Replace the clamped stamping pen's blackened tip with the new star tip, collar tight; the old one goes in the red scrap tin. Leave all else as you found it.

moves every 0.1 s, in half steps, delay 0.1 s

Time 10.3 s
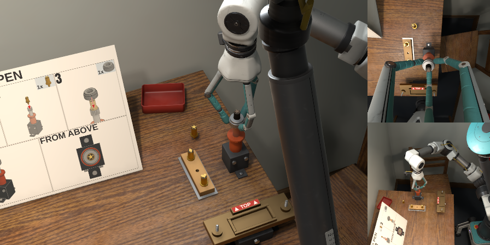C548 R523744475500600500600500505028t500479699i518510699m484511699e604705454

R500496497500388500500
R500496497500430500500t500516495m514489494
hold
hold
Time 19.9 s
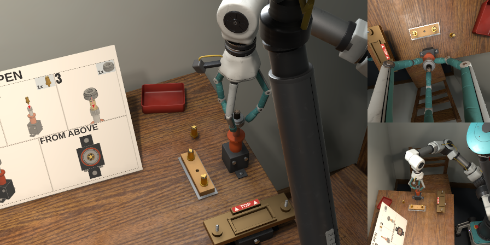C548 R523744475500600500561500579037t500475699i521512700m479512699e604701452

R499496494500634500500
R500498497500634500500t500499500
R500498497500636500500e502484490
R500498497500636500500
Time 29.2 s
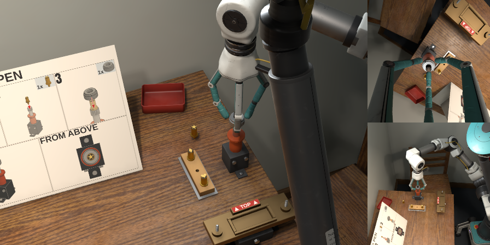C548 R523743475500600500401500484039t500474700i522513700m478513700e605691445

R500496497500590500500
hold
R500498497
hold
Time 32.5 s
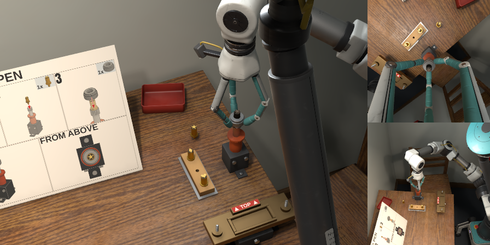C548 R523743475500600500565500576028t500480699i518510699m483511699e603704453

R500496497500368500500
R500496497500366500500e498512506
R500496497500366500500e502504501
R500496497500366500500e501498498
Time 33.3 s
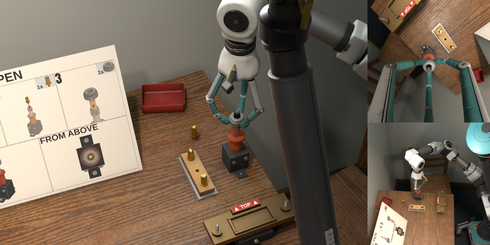C548 R523743475500600500426500567028t500480699i518510699m482511699e603705454

hold
hold
hold
R498496496500504500500t500508498i489493497m511493497
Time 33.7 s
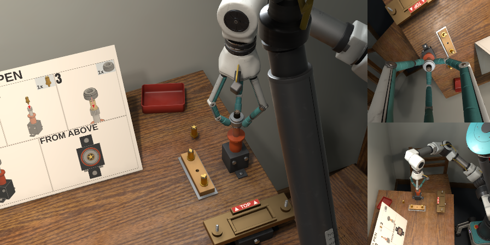C548 R523743475500600500422500562028t500480699i518510699m482511699e603705454

R498496496500512500500t500503499i496498499m504498499
R498496496500548500500t500499500i501500500m499500500e500494497
R500496497500588500500t500499500i501501500m499501500
R500496497500616500500t500499500i501502500m498501500
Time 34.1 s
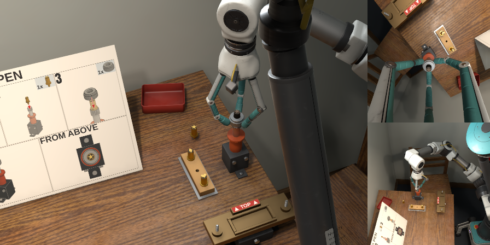C548 R523743475500600500447500585032t500478699i520511700m481512700e603704453

R500496497500628500500t500498500i502502500e503486492
R500498497500630500500t500497500i502502500m498500500
R501496496500630500500t500498500i501501500
R501496496500630500500t500499500i501500500e503486492
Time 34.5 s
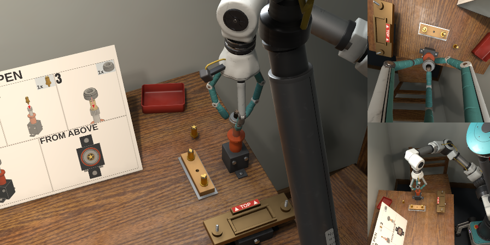C548 R523743475500600500513500599037t500475699i521513700m479513700e604701452

R500498497500630500500
R498496496501630498500t500499500
R498498496500630500500e501486491
R500498497500630500500
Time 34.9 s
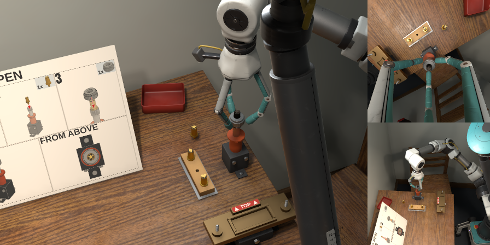C548 R523743475500600500585500553038t500475700i522512700m478513700e604698450

R500496497500630500500
R501496496500630500500e500484490
R500496497501630498500
R500496497501630498500
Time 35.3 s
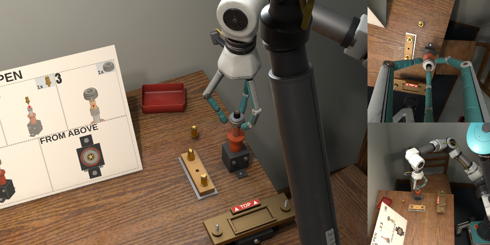C548 R523743475500600500599500487038t500475700i522512700m478513700e605695448

R500496497500630500500e499482487
R500498497500630500500
R500496497500630500500e501494496
R500496497500630500500
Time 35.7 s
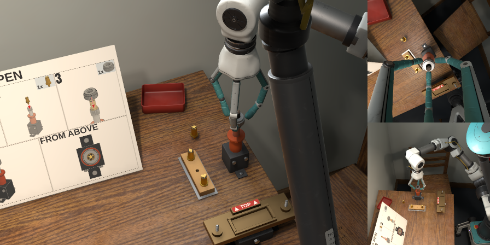C548 R523742475500600500560500420038t500475700i522512700m478513700e605691445

R500496497500630500500e495506507
R500498497501632498500
R498498496501630498500
R498496496500630500500e498508506
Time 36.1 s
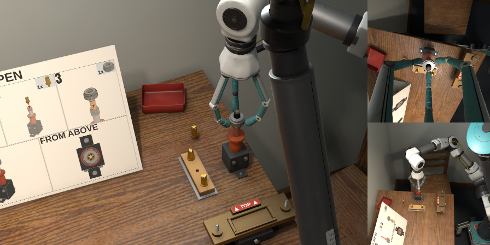C548 R523742475500600500476500403038t500475700i522512700m478513700e605691445

R499496494500630500500
R501498498500630500500e499512509
R500498497500630500500e498508506
R500496497500630500500
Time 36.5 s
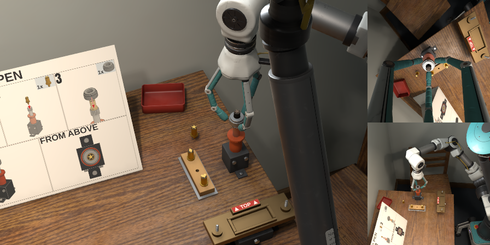C548 R523742475500600500420500441038t500475700i522512700m478513700e605691445

R500496497500624500500
R500496497500588500500
hold
hold
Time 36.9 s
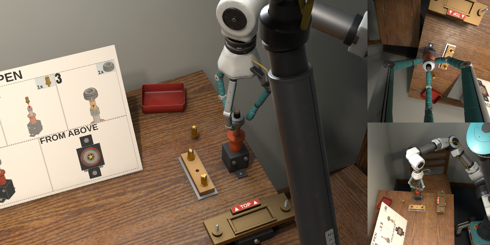C548 R523742475500600500400500494038t500475700i522512700m478513700e605690444

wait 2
Rt500503500i497499500m503498500
Rt500505500i495498500m505497500
R500498497500498500500t500505500i495497500m505497500
R500498497500496500500t500501500i496497500m501499500
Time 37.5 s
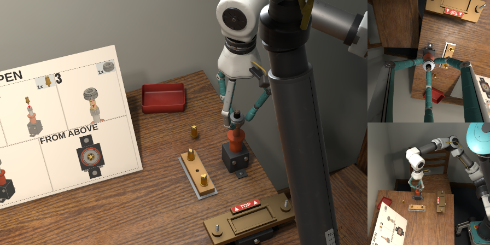C548 R523742475500600500400500494032t500478700i519511700m480511700e605690444

R500498497500492500500t500503499i496497499m505497498
R500498497501480498500t500508498i491495497m511494496
R500498497501446498500t500509497i490494496m512493496
R500498497500410500500
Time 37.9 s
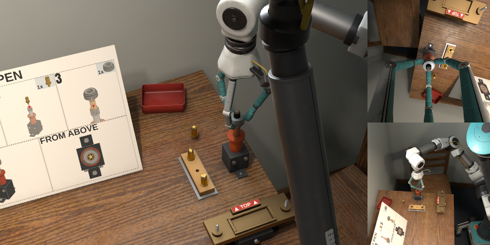C548 R523742475500600500402500481029t500479699i517511700m481510700e605691444

R500498497500384500500t500507498m512495497e498522516
R500496497500374500500i492493497
R498496496500372500500
R500496497500370500500
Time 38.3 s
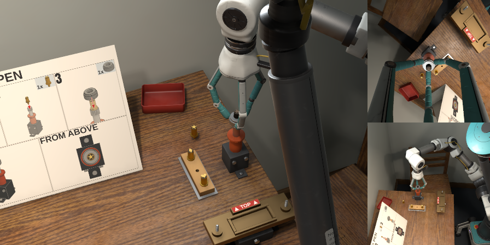C548 R523742475500600500432500427029t500479699i517511699m481510700e605694447

R500496497500370500500e500522514
R500496497500370500500
R499496494500372500500
R498498496500370500500
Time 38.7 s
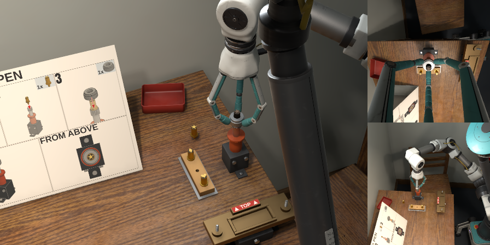C548 R523742475500600500513500401029t500479699i518511699m482510700e604697449

R498496496502370501500i491493497m512497497e496518512
R500496497502370501500
R501496496500372500500
R500498497500372500500
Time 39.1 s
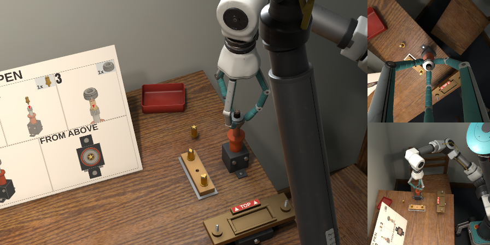C548 R523742475500600500579500439029t500479699i518511700m483510700e604700451

R500498497500370500500
R500496497500370500500e493516510
R500496497500370500500m510495496
R498496496502370501500e499502502
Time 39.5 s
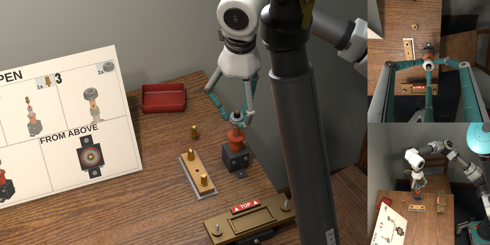C548 R523742475500600500600500503029t500479699i518511700m482511700e603703453

R501498496502370501500
R501496496500370500500e500506503
R500498497500372500500e497508505
R498496496500372500500e501498498
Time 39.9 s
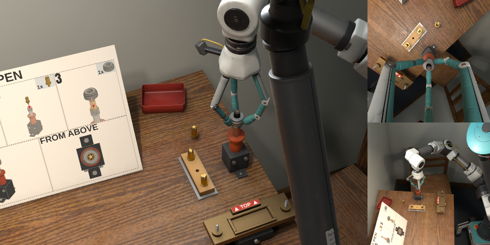C548 R523742475500600500568500573029t500479699i518511700m482510699e603703453

R498496496500370500500
R498496496500370500500
R498496496500370500500i490491496m510496497e498506503
R500496497500370500500m512495497e501498498
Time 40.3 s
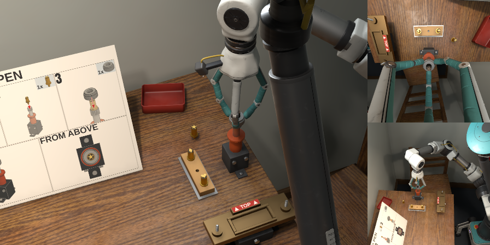C548 R523742475500600500497500600029t500479699i518511700m482511699e603704453

R501496496500370500500t500509497i488491495m513494496
R501498496500378500500t500510497i486491495m513493496
R500496497500414500500i485490494m514492495e497508505
R500492497
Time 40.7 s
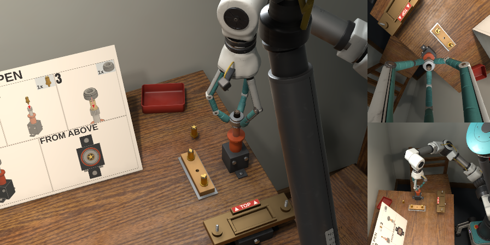C548 R523742475500600499426500567029t500480699i518511699m482511699e603704454

R498490496t500508498i488491495m512494496
R498492496t500506498i491493496m510495497
R500494497i490493496
hold
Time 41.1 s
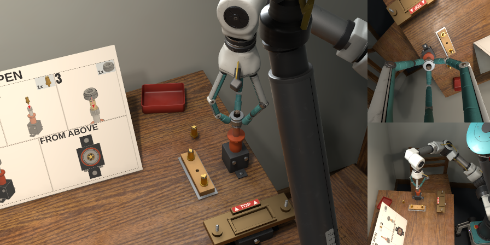C548 R523741475500600500422500562029t500479699i518510699m483511699e602703453

hold
hold
hold
Rt500508498i488493496
Rt500510497i486492495m513493496
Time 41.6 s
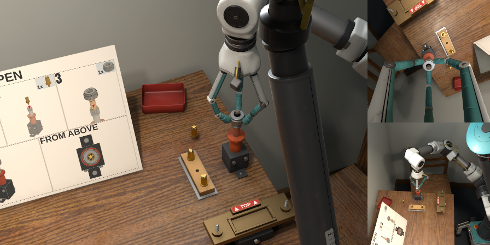C548 R523741475500600500422500562029t500479699i518510699m482511699e602703453

R498496499i485491495
hold
Rt500510498
Rm514493496
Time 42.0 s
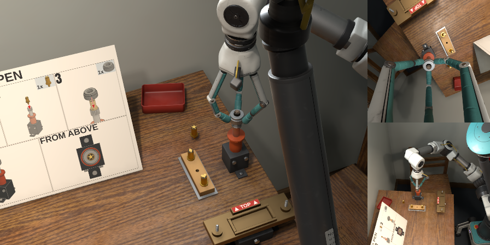C548 R523741475500600500422500562029t500479698i518511699m482510699e602703453

R500498497
hold
hold
hold
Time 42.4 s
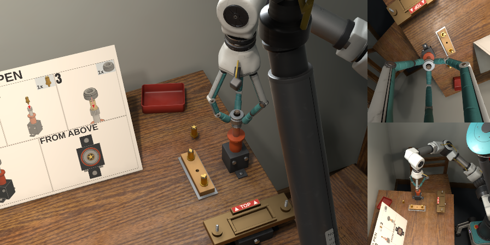C548 R523741475500600500422500562029t500479699i518510699m483510699e602703453

hold
R500496497
R500494497
R500492497
R498490496
R498488496
R500486497
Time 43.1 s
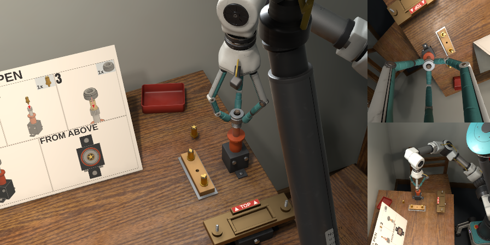C548 R523739475500600500422500562029t500479699i518510699m483510699e602703453

R500486497
R500486497
R498484496
R500478497
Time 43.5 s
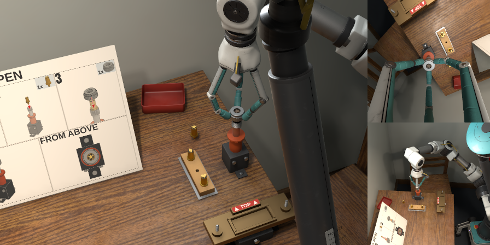C548 R523738475500600500422500562028t500479699i518510699m483511699e601702452

R501470496m513492495
R500460497500508500500
R496450502500518500500e479472485
R491446520501530498500e467462477
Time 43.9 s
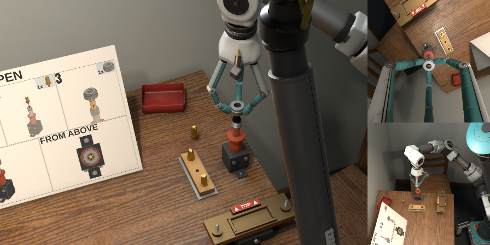C548 R523732476500600499425500566028t500479699i518510699m483510699e599699451

R483450542501538498500e454462475
R473476566503542500500e439480486
R467510582502544501500e433504502
R469550583502544501500e444526517
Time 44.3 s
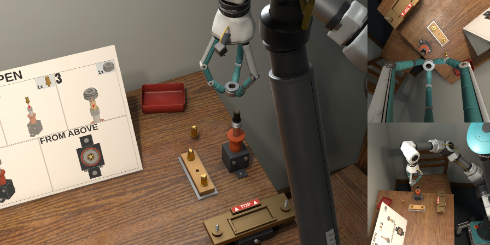C548 R519727486500600500443500582028t500479699i518510699m483510699e590694448

R473574574500544500500
R480590552502544501500
R487602535503544500500
R493612517503542500500t501509498i487493496m510493497
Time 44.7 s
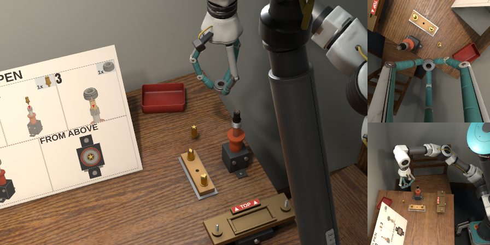C548 R515742497500600500467501594028t500479699i518510699m483510699e586701452

R498612506502542501500t501507498i489495496m507494497
R500608497502544501500i488494496m508494497e530544526
R500602497500544500500t501508498m509494497e526542518
R498590496500544500500t501507498i490493497m510495497e516534516
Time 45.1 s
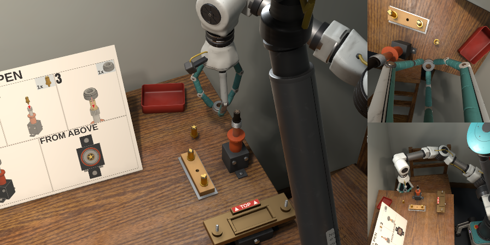C548 R515762499500600500493500600029t500479699i517511699m481510700e592708456

R498580496500542500500t501508498i489492497m511495497
R500560497500538500500t501507498i491493497m510496497
R501542496499530502500
R501532496500520500500
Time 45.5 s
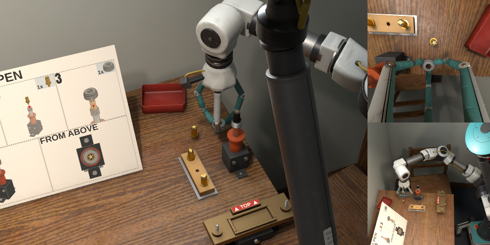C548 R515774498500600500516500599029t500479699i517511699m482510700e594712458

R500524497
R500514497500502500500
R500506497
Rt500508498i489492496m511494497
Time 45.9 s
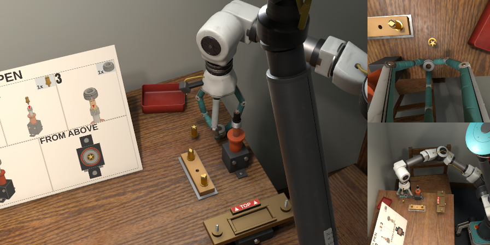C548 R515778498500600500520500598029t500479699i517511699m482510700e595714458

R500500497t500509497i488491495m513493496
Rt501511497i487491495m514493495
hold
hold
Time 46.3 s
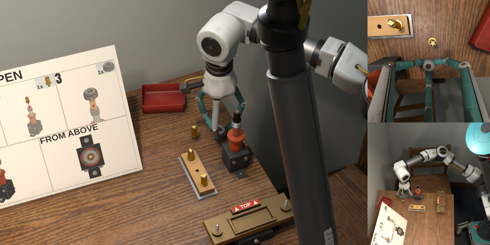C548 R515779498500600500520500598028t500479699i517510699m482510699e595714459

Rt500505499i493495498m507496498
Rt500499500i499500500m500500501
Ri501500500m499500500
R500494497t500499500i501501500m499501500
R500478497502506501500t500498500i502501500m498501500
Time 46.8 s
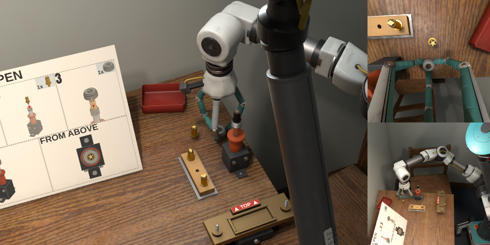C548 R515779498500600500520500598032t500477699i519511699m481511700e595714459

R500456497502516501500t500498500m498501500
R501432496500526500500i502501500m498501500
R499414494500534500500t500499500i502501500m498501500
R501396491500538500500t500499500
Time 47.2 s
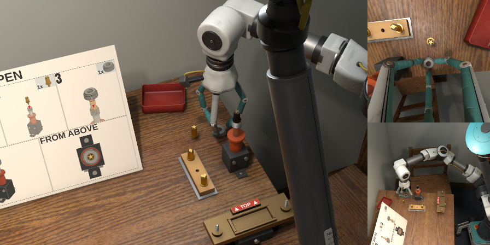C548 R515771498500600500530500595036t500475699i521512699m478512700e594710457

R503384485500538500500e476450476
R508378471500538500500i501500500e485448472
R514382456501538498500
R520394441501540498500
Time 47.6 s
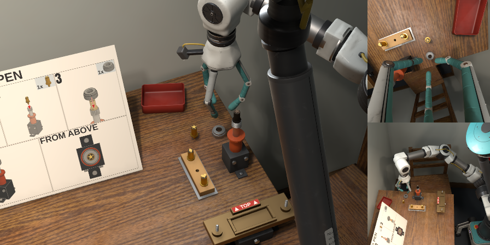C548 R516751496499600500551500586038t500475699i522513699m478513700e592700452

R525402430500540500500
R529414420500540500500
R529432417500538500500
R523470428498532499500e538482485
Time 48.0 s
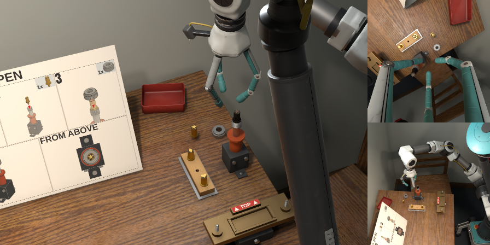C548 R521733482499600501572500569039t500475699i522513699m477513700e597693447

R519506445498526499500
R511528466498518499500
R504536483
R499530494
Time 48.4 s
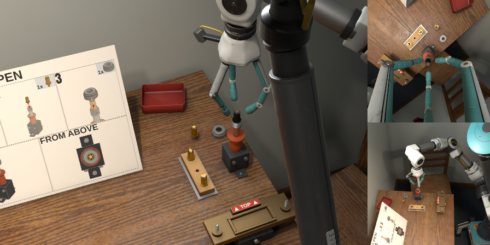C548 R523736475500600500580500560039t500475699i522513699m477512700e603693446

R500522497
R500512497
hold
hold
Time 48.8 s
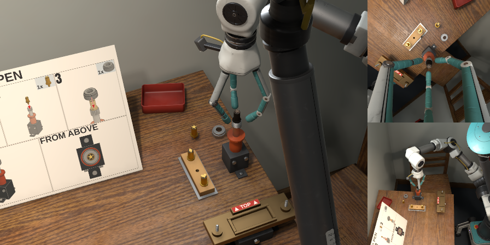C548 R523740475500600500581500559039t500475699i522513699m477513700e604694447

hold
Rt500502500i498499500m504498499
Rt500504500i496498500m506497499
Rt500504500i496498500
Rt500504500i496498500m504498500
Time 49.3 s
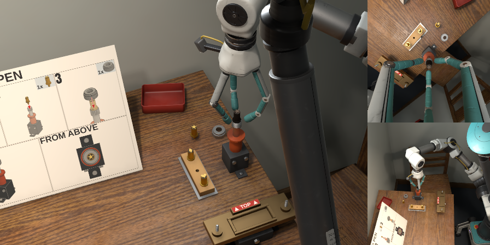C548 R523740475500600500581500559029t500479699i519511699m483510699e604694447

Rt500504500i496498500m504498500
Rt500504500i496498500
Rt500504500i496498500m504498500
Rt500504500i496497500m504498500
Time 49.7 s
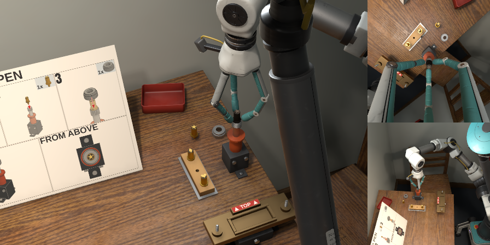C548 R523740475500600500581500559020t500483699i514509699m487508699e604694447

Rt500504500i496497500
Rt500504500i496497500m504498500
Rt500504500i496498500m504498500
Rt500504500i499500500m499500500
Rt500503499i495497498m504497498
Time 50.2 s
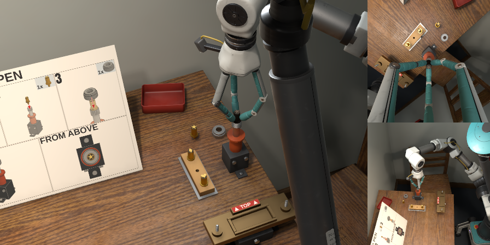C548 R523740475500600500581500559012t500488700i511506700m490506700e604694447

Rt500506497i489494495m510494495
R500496497t500509496i485491494m515491494
R500492497i486492494m514493494
R500486497m514493495
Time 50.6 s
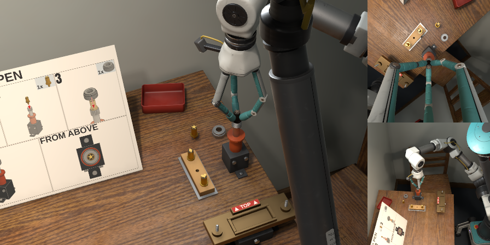C548 R523740475500600500581500559009t500489699i510505699m491505699e604694447

R500482497
R500476497
R497466498502500501500
R493460503505500503500
